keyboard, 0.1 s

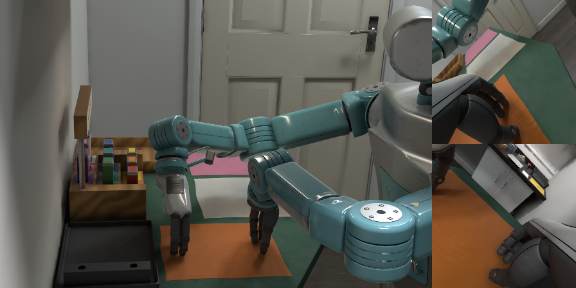R -51 601 1142, 0 100 0, 12 0 -99, 23, tips 15 29 125, 21 69 125, 4 65 125. L 115 601 1162, -1 100 0, 12 0 -99, 31, tips 15 -28 124, 21 -79 125, 4 -68 125. Base. Camera 1416, 1 32 95, 100 -4 0

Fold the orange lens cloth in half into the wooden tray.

R> x13 thumb 1 7 -2 index 0 -5 -1 middle 0 -3 0 L> x3 thumb 0 -1 0
